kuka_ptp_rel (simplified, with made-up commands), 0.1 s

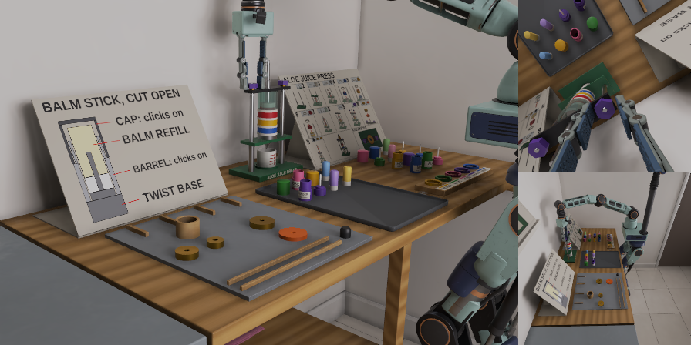R joints -12 63 36 36 -31 87 -131, 656 265 268, 0 1 -100, 30 96 0, 39. Torso joints 384. Base. Camera -426 1430 441, 65 -72 -26, -74 -67 1

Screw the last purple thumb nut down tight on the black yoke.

PTP_REL {A1 0.55, A2 -0.20, A3 0.32, A4 0.70, A5 0.31, A6 -0.61, A7 -0.54}
